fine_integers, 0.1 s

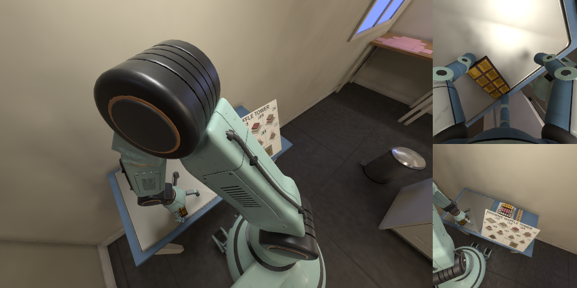R 254 174 34, -3 -23 -97, -92 -38 12, 111, tips 0 -63 147, 55 31 147, -55 32 146. Base. Camera 32 166 700, 48 -36 -80, -60 -80 0
25441,17387,3351,24408,-16117,1544,11061,0,-6340,14662,5499,3149,14657,-5472,3151,14640,0,0,0

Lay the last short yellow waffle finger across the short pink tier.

25473,17416,3030,24430,-16120,1556,11099,0,-6332,14665,5529,3157,14654,-5489,3170,14635,-5,1,0
